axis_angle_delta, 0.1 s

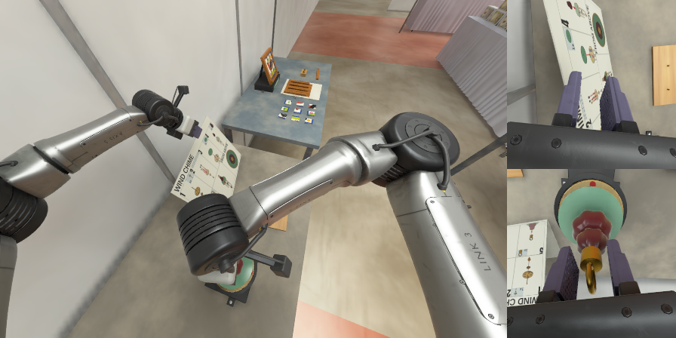R 305 39 358, 0 0 -100, -98 18 0, 35. L 725 160 353, 46 -30 -84, -54 -84 0, 25. Base. Camera 234 -7 749, 60 -6 -79, -9 -100 0

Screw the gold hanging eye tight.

right position: 0.0 0.0 0.0; rotation: 0.05 -0.01 1.00 0.2; gripper: 1.2
left position: 0.0 0.0 0.0
